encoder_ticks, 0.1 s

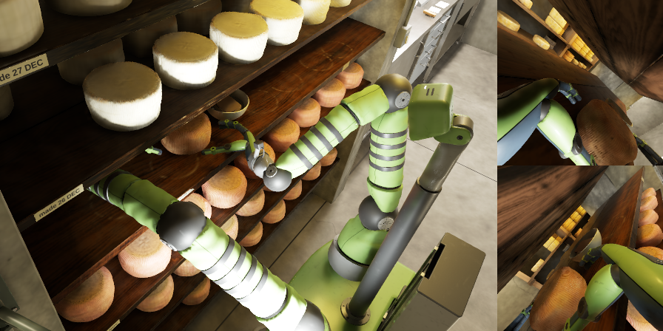R joints -42 16 10 129 75 -81 31, 556 -11 1299, 93 31 -19, 32 -95 0, 118, tips 15 -28 141, 23 110 144, 6 110 143. L joints 3 40 -1 65 -119 -78 155, 698 103 1294, -48 -83 -28, -86 51 -3, 118, tips 15 28 141, 23 -110 144, 7 -111 143. Torso joints 511. Camera -34 741 2121, 37 -61 -69, -80 -60 10
1571,2234,2162,3521,2901,1128,2396,118,15,-28,141,23,110,144,6,110,143,2077,2501,2035,2785,691,1161,3816,118,15,28,141,23,-110,144,7,-111,143,511

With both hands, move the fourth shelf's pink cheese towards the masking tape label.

1585,2297,2145,3459,2881,1120,2405,118,15,-28,141,23,110,144,7,110,143,2047,2486,2043,2840,700,1201,3793,118,15,28,141,23,-110,144,6,-110,143,511
